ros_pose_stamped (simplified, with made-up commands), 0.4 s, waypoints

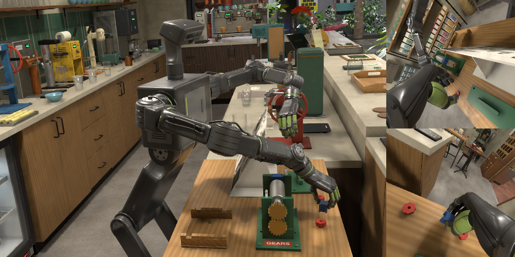R 578 17 61, -4 19 -98, 98 21 0, 22, tips 17 29 124, 20 67 126, 4 65 125, -13 63 122, -28 62 109. L 398 228 230, 24 -7 -97, 16 99 -3, 32, tips 15 -24 124, 21 -70 125, 4 -70 125, -12 -71 121, -28 -72 109. Base. Camera 861 -1384 767, -47 84 -28, 88 47 -7
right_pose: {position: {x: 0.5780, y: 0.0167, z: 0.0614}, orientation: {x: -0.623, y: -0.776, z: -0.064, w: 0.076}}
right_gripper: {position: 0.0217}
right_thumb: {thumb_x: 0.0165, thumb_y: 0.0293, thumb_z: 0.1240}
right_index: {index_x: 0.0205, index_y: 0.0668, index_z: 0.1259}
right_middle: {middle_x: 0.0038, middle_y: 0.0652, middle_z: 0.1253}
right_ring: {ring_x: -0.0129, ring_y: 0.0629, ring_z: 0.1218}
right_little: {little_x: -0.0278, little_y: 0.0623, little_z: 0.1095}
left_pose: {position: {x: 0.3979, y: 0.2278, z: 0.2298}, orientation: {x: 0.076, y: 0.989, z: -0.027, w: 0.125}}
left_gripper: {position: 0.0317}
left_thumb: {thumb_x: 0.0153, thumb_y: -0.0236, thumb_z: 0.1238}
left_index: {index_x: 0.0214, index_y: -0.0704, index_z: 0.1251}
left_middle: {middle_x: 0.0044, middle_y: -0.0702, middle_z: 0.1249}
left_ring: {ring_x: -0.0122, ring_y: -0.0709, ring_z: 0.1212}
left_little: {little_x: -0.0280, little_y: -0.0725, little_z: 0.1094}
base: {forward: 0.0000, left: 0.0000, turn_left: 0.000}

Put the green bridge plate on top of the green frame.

right_pose: {position: {x: 0.5463, y: -0.0508, z: 0.1443}, orientation: {x: -0.785, y: -0.612, z: -0.083, w: 0.060}}
right_gripper: {position: 0.0068}
right_thumb: {thumb_x: 0.0154, thumb_y: 0.0504, thumb_z: 0.1172}
right_index: {index_x: 0.0208, index_y: 0.0520, index_z: 0.1219}
right_middle: {middle_x: 0.0041, middle_y: 0.0586, middle_z: 0.1228}
right_ring: {ring_x: -0.0124, ring_y: 0.0591, ring_z: 0.1205}
right_little: {little_x: -0.0277, little_y: 0.0614, little_z: 0.1095}
left_pose: {position: {x: 0.4080, y: 0.2455, z: 0.1626}, orientation: {x: 0.298, y: 0.949, z: -0.046, w: 0.095}}
left_gripper: {position: 0.0315}
left_thumb: {thumb_x: 0.0154, thumb_y: -0.0235, thumb_z: 0.1238}
left_index: {index_x: 0.0213, index_y: -0.0705, index_z: 0.1251}
left_middle: {middle_x: 0.0045, middle_y: -0.0693, middle_z: 0.1248}
left_ring: {ring_x: -0.0121, ring_y: -0.0709, ring_z: 0.1211}
left_little: {little_x: -0.0279, little_y: -0.0718, little_z: 0.1094}
